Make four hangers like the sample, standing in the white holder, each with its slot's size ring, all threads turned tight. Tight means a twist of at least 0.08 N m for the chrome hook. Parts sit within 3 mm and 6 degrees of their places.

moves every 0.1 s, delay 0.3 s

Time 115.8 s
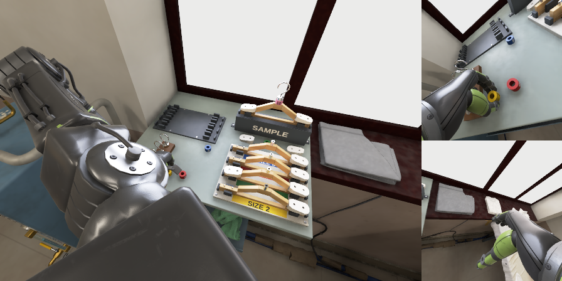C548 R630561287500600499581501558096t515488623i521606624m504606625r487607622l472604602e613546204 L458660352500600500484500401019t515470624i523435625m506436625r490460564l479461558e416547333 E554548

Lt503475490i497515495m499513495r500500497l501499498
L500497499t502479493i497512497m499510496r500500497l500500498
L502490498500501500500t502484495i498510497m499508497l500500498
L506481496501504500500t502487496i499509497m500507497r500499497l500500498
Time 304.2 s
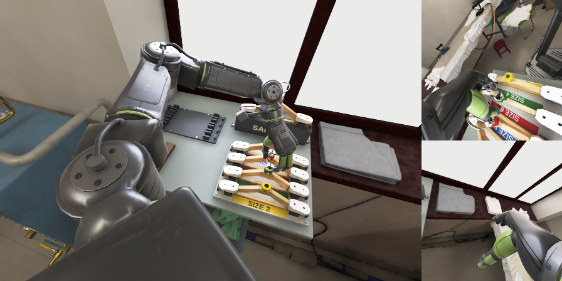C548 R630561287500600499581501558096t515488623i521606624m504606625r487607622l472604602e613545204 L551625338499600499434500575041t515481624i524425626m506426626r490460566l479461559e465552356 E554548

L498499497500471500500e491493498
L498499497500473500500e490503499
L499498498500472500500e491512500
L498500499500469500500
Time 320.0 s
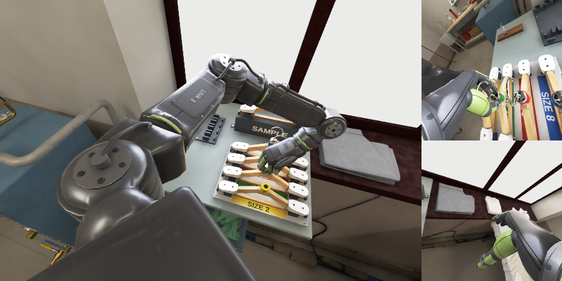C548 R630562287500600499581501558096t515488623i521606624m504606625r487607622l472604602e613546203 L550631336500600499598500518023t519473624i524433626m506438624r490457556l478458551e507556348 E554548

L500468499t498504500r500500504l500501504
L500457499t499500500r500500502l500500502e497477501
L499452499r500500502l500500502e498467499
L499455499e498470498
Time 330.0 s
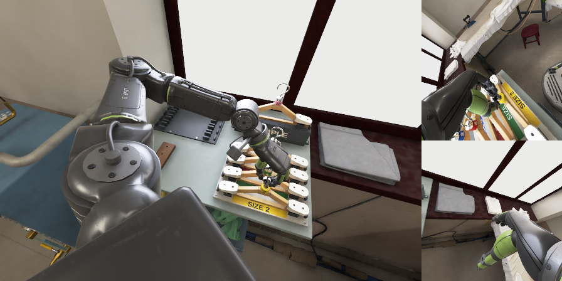C548 R630562287500600499581501558096t515488623i521606624m504606625r487607622l472604602e613546203 L544625321500600500416501554018t515471625i524438626m506439625r490457556l478458551e454560354 E554548

hold
hold
hold
L500500499500499500500
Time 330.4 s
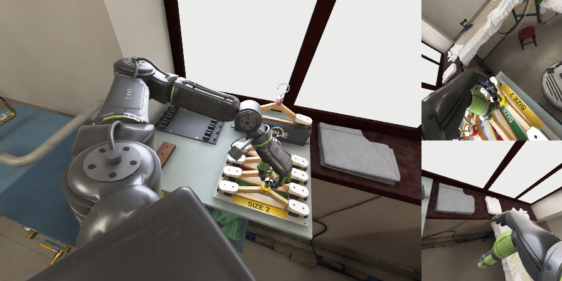C548 R630562287500600499581501558096t515488623i521606624m504606625r487607622l472604602e613546203 L545625321501600499416501555018t515471625i524438626m506439625r490457556l478458551e454560354 E554548

L500501499499498501500
L500501499498497501500
L500501499
L499502499
L499504498
L500504498
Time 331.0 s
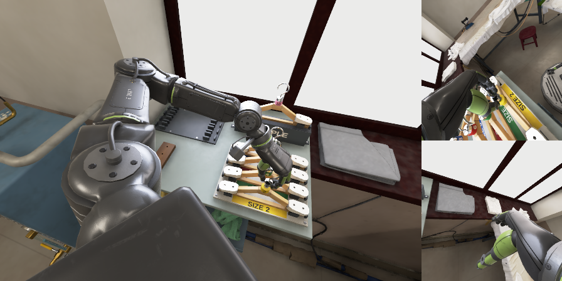C548 R630562287500600499581501558096t515488623i521606624m504606625r487607622l472604602e613546203 L545626321500600497414502552018t515471625i524438626m506439625r490457556l478458551e454561354 E554548

L500504499
L500504499
L500504499
hold
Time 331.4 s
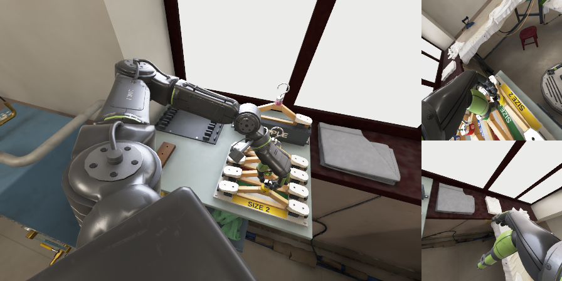C548 R630562287500600499581501558096t515488623i521606624m504606625r487607622l472604602e613546203 L545628321500600497414502552018t515471625i524438626m506439625r490457556l478458551e455561354 E554548

hold
L499499498500516500500
L500500498500533500500t503484495i498511496m500505498r500500501
L501500499500544500500t503478493i497514495m500508497
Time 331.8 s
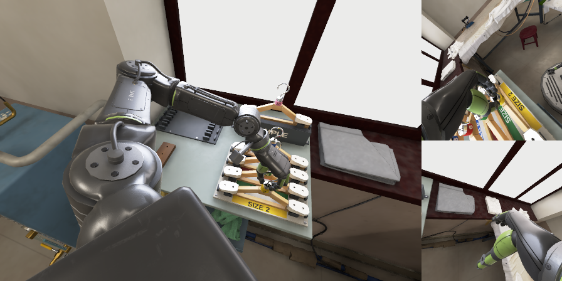C548 R630562287500600499581501558096t515488623i521606624m504606625r487607622l472604602e613546203 L545629321500600497414502552018t515471625i524438626m506439625r490457556l478458551e455562354 E554548

L500500498501551500500t503477492
L500500497500555500500t503477492m500508497r500500499e548506502
L500499498500555500500i498514495
L500499498501556500500t502477492
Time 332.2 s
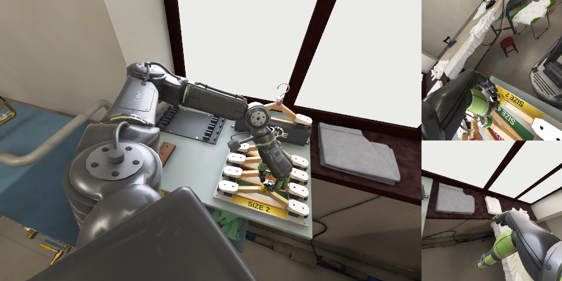C548 R630562287500600499581501558096t515488623i521606624m504606625r487607622l472604602e613546203 L545629321499600498451502587017t516471624i524439626m506440625r490457557l478458551e467565356 E554548

L500500498501555501500
L499500498501555501500t501478493e547499490
L499499499501556500500
L499499499501556500500t501480493i497513495m499507497e540491488
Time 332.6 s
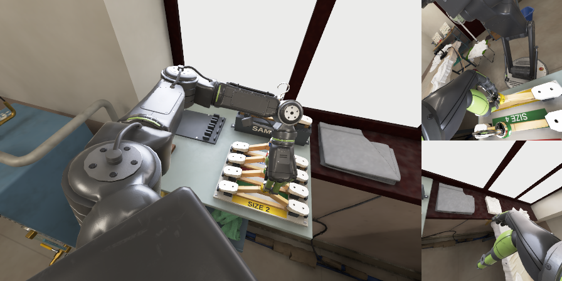C548 R630562287500600499581501558096t515488623i521606624m504606625r487607622l472604602e613546203 L545629321499600498532502595016t517470624i524439626m507440625r490457556l478458551e488567354 E554548

L499500499501555500500e537475489
L500499500501555500500e532470489
L499499500502553500500e526474489
L499499500501548500500t502478492i498515494m500508496
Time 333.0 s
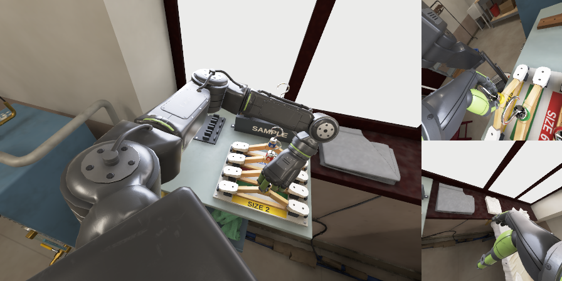C548 R630562287500600499581501558096t515488623i521606624m504606625r487607622l472604602e613546203 L544630320498600499592502539017t516470624i524438626m506440625r490457556l478458551e504561349 E554548

Re500501500 L499499500501538500500t502477492e512481493
L499499500501522500500t502476491m500509496
Lt502475491i497515494
hold
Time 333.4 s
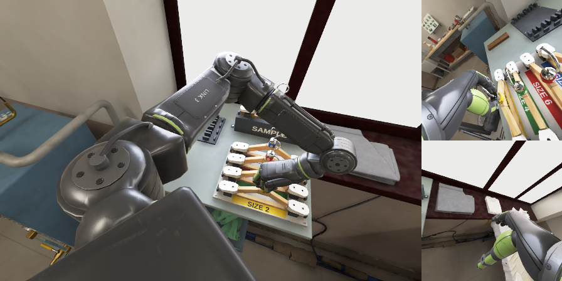C548 R630562287500600499581501558096t515488623i521606624m504606625r487607622l472604602e613546203 L544630321499600501594502466016t516470624i524439626m506440625r490457556l478458551e512552346 E554548

hold
hold
Lt501476491
hold
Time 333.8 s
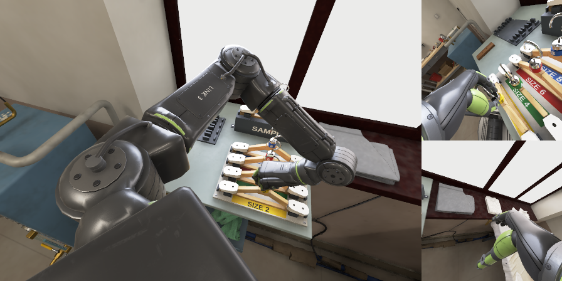C548 R630562287500600499581501558096t515488623i521606624m504606625r487607622l472604602e613546203 L544630321499600502589502454016t516470624i524439625m506440625r490457556l478458551e513551345 E554548

L498499500
hold
hold
hold
Lt501486496i498508497m500505498
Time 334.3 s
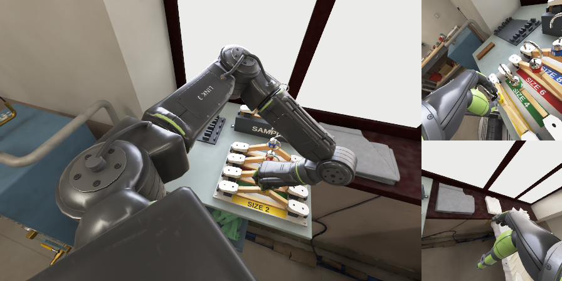C548 R630562287500600499581501558096t515488623i521606624m504606625r487607622l472604602e613546203 L544630321499600502589502455016t515470624i524439625m506440625r490457556l478458551e512551346 E554548

Lt500499500i500501500m500501500
Lt500502500i500498500m500498500
Lt500504500i500496500m500496500
L499497499t500508500i500490500m500490500r500501502l500501501
L499495499t500511500i500488500m500487500r500503503l500501504
L500493498499498499500t500506500i499492500m500491500r500502506l500501503
L500491497498494499500t500502500r500501504l501501505e498496501
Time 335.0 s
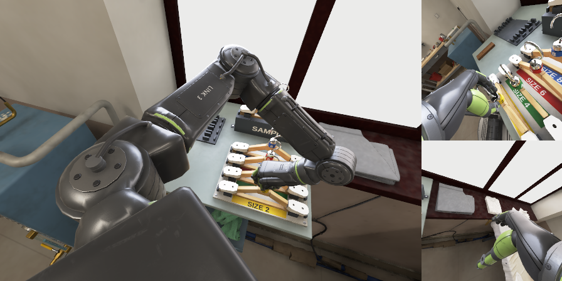C548 R630562287500600499581501558096t515488623i521606624m504606625r487607622l472604602e613546203 L544630321499600502589502455027t515476624i524434626m506434625r490457556l478459551e512551346 E554548

L500492497498483499500t500499500r500500503l500500503e498498501
L500494497499471500500r500500502l500500503e498501501
L501496499500459500500r500500502e493506504
L501498500500449500500r500500502e485509508
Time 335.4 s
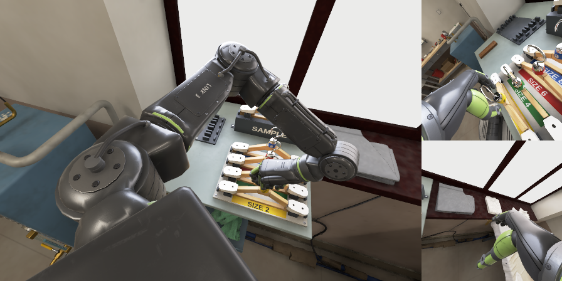C548 R630563287500600499581501558096t515488623i521606624m504606625r487607622l472604602e613546203 L544627320500600500594500466041t515481624i524426626m506425625r490460562l478460556e511549346 E554548

L501499501500446500500r500500502l501500501
L500499501500445500500r500500502e475507512
L500499501500444499500
L500499502500445499500l500501501e463502513
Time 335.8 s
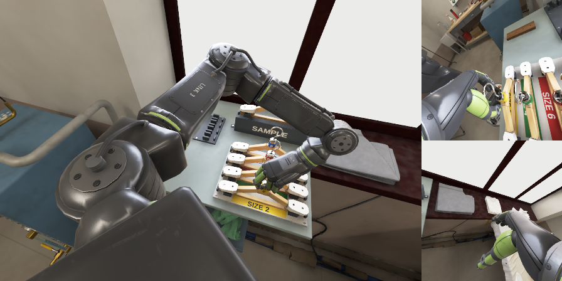C548 R630562287500600499581501558096t515488623i521606624m504606625r487607622l472604602e613546203 L545626320499600500593501536041t515481624i523426626m506425625r490460564l478460558e505552349 E554548

L499499502500446500500
L499499502500445500500e454500510
L498499501500445499500
Re500500501 L498499501500445499500e451496503
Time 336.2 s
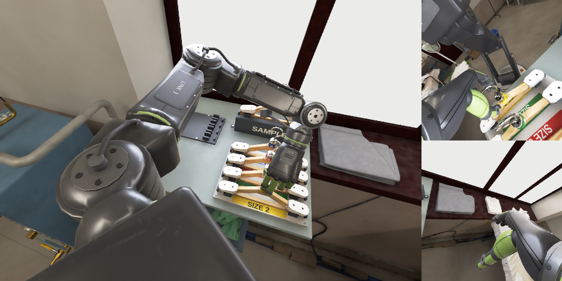C548 R630562287500600499581501558096t515488623i521606624m504606625r487607622l472604602e613546203 L546626321499600500534501594041t515481624i523426626m506425625r490460566l479461559e489553355 E554548

L498499501500448499500
L498499500501451499500
L498499499500457500500
L498498498500465500500e481491497
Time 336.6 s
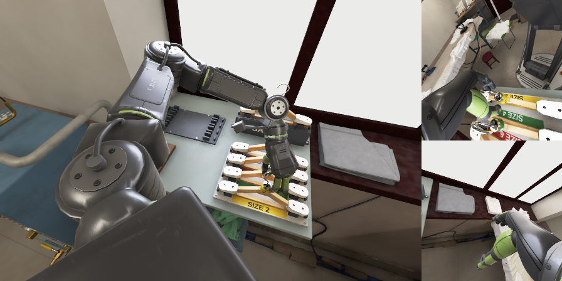C548 R630563287500600499581501558096t515488623i521606624m504606625r487607622l472604602e613546203 L546626322499600499454500589041t515481624i523426626m506425625r490460566l478461559e468552357 E554548

L498499498500470500500
L498499498500470500500e486504498
L498499498500470500500
L498499499500470500500
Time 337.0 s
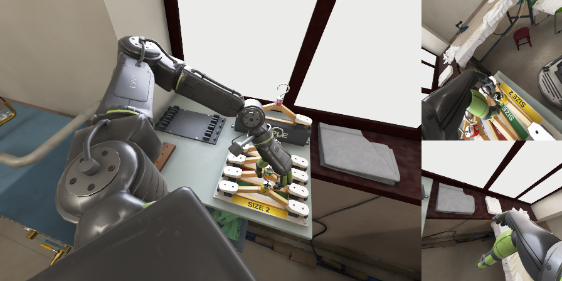C548 R630562287500600499581501558096t515488623i521606624m504606625r487607622l472604602e613546203 L545626322499600499413500550041t515481624i523426626m506425625r490460566l478461559e458548355 E554548

L499499499500470500500
L499499499500468500500
L499499498501463500500
L500498498501460499500
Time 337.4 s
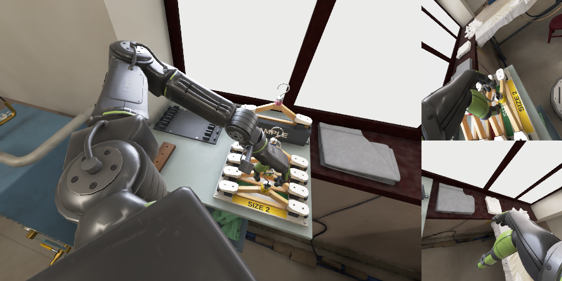C548 R630562287500600499581501558096t515488623i521606624m504606625r487607622l472604602e613546203 L544626322499600499400499507041t515481624i523426626m506425625r490460566l478461559e454552355 E554548

L500498498500455499500
L499499497500449500500e554513504
L499500497501445501500
L500499497501445501500e566517494
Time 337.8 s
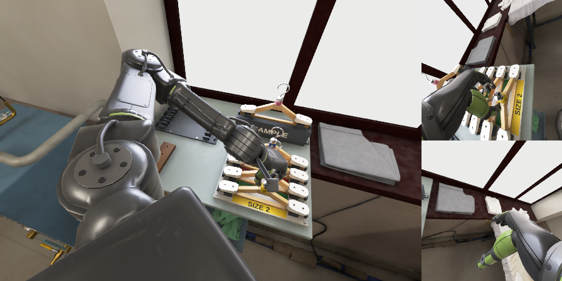C548 R630562287500600499581501558096t515488623i521606624m504606625r487607622l472604602e613546204 L543626322500600499414499449041t515481624i523426626m506425625r490460566l478461559e463558356 E554548

L500499495500445501500e563507490
L499500495500445501500e559492487
L500501497501450501500e550483486
L501503499501458501500e536480489
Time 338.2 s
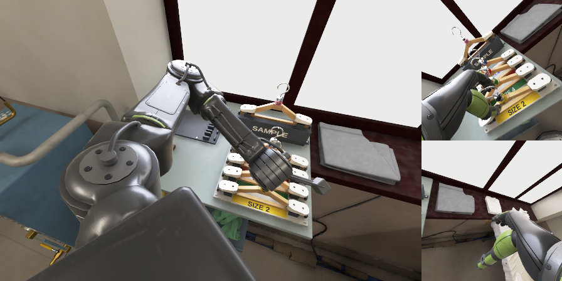C548 R630562287500600499581501558096t515488623i521606624m504606625r487607622l472604602e613546204 L543626321500600498479498402041t515481624i523426626m506425625r490460566l478461559e489563354 E554548

L501506500500471501500e524484491
L500508501e511494495
L500506501500497500500e505496498
L499504500e502500499
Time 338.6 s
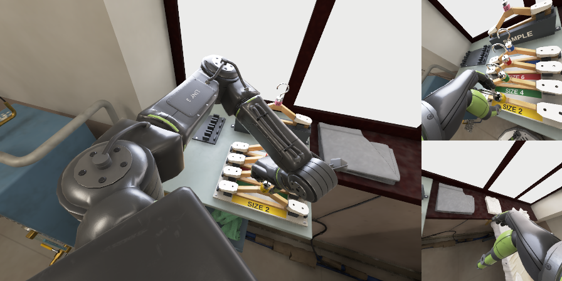C548 R630562287500600499581501558096t515488623i521606624m504606625r487607622l472604602e613546204 L543628321500600500540500408041t515481624i523426626m506425625r490460566l478461559e505556349 E554548

hold
hold
hold
hold
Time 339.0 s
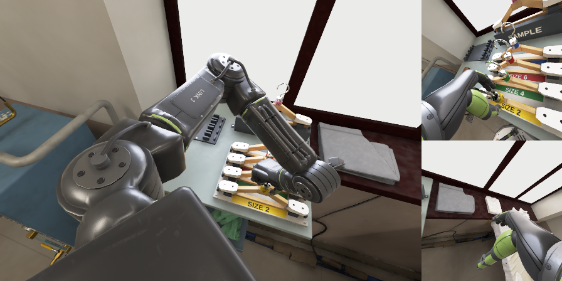C548 R630563287500600499581500558096t515488623i521606624m504606625r487607622l472604602e613546203 L544631321500600500543500410041t515481624i523426626m506425625r490460566l478461559e507557349 E554548

R499497499 Lt500493500i500508500m500507500
L499499500t500488500i500513500m500512500
Lt500488500i500513500m500512500
L499500500500503500500t500491500i500507500m500505500
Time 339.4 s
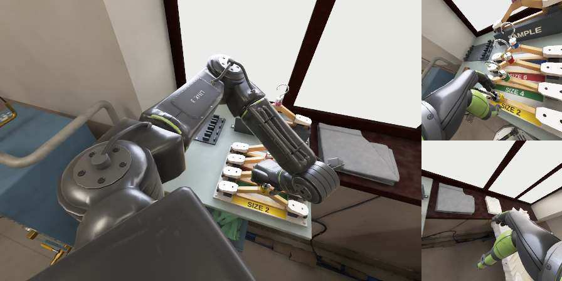C548 R630563287500600499581501558096t515488623i521606624m504606625r487607622l472604602e613546203 L544631321500600500542500409038t515479624i524427626m506427625r490460566l478461559e507557349 E554548

L499500500500517500500t500500499i500503499m500502500
L499500500500533500500t501485495i499510496m499506497r500500499l500500499
L499500500500545500500t503471488i497517494m499513494r500500497l501500497e481485508
L499500500500552500500t504464484i497519492m499515492
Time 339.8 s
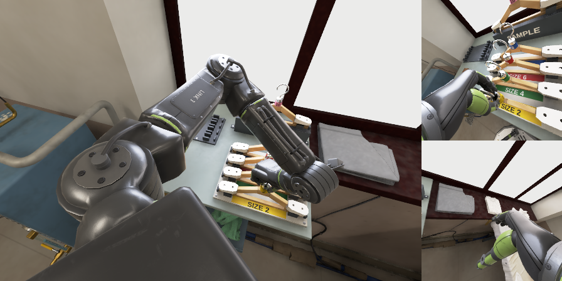C548 R630563287500600499581501558096t515488623i521606624m504606625r487607622l472604602e613546203 L544631321500600500532500405020t515471625i524437626m506437625r490460566l478461559e505556349 E554548

L499499499500555500500t504465484i496519492r500500497l501499497
L499499499500555500500i496521492m500515493r500500497e444494513
L500499500500555500500t504467485i496520492l500500498
L500499500500555500500t504468486i497520493m500514494r500500497l500500498e442487504
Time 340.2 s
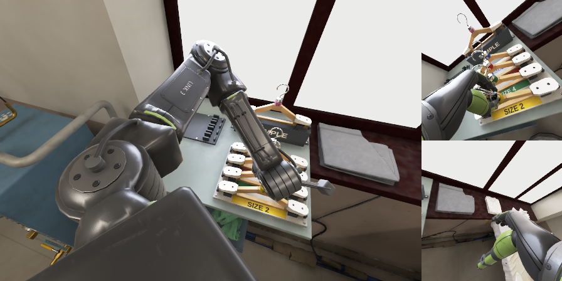C548 R630563287500600499581501558096t515488623i521606624m504606625r487607622l472604602e613546203 L544631321499600499458499409015t515469624i524438625m506439624r490460563l479461556e492550354 E554548

L500500500500555500500t503470487i497519493m499513494l500500498
L500500500500553500500t502472489i498518494m499512495r500499497l500499498e470478497
L500499500499540500500t502474490i498517494m499511495l500499498
L500500500499524500500t502476491i498516495m499510496e499488498
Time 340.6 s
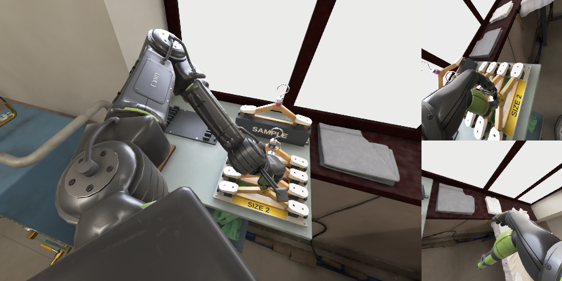C548 R630563287500600499581501558096t515488623i521606624m504606625r487607622l472604602e613546203 L544631321499600500405499470016t516469624i523438626m507439624r490460559l479460554e469545356 E554548

L500500500500518500500t501480493i497513495m499508496r499499498l500499499
L499500500500518500500t501484495i497511496m500505498l500499499
L500500500500518500500t501482494i497512496m500506497r500499499
L500500500500517500500t501483495m500506498r500498499
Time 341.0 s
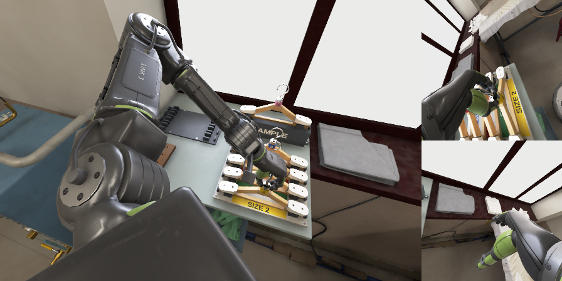C548 R630563287500600499581501558096t515488623i521606624m504606625r487607622l472604602e613546203 L544631321500600499401500516016t515469624i525438626m506440624r490459557l478459552e465539355 E554548

L500500500500517501500t502477492i498514495m500509496e505501501
L500500499501518501500t503473489i497517494m500511495e501508502
L499500498501518500500
L499500498500518500500e495521503
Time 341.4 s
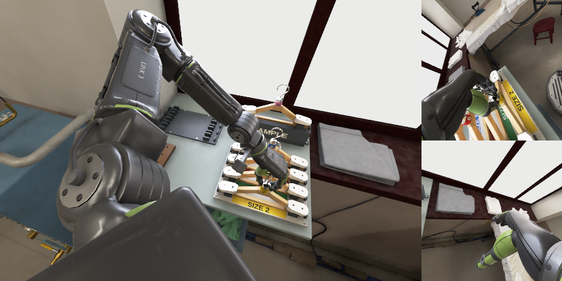C548 R630563287500600499581501558096t515488623i521606624m504606625r487607622l472604602e613546203 L545631322499600499409500541016t515470624i524438626m506439624r490457556l478458551e466539355 E554548

L499499499500518500500
L499499499500518500500e500520502
L500500499500527500500t502477491i497516494m499509496e507525502
L500500499500542500500t501483495i498513496m500506498
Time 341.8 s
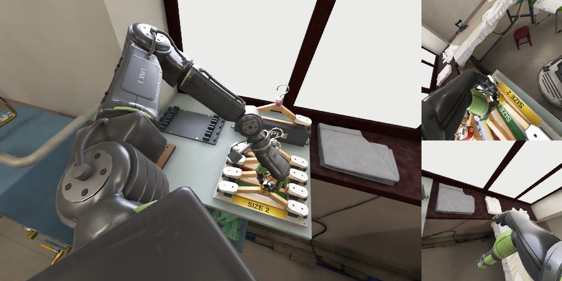C548 R630563287500600499581501558096t515488623i521606624m504606625r487607622l472604602e613546203 L545631322499600499423500564016t515469624i524438626m506439624r490457556l478458551e465546356 E554548

L499499498500552500500t502480493i498514495m500507497
L500500497500555500500t502478492i497515494m500509496
L500500498500556500500t503480493i497514495m500508497e551504495
L499499498500556500500t502481494i497513496m500507498
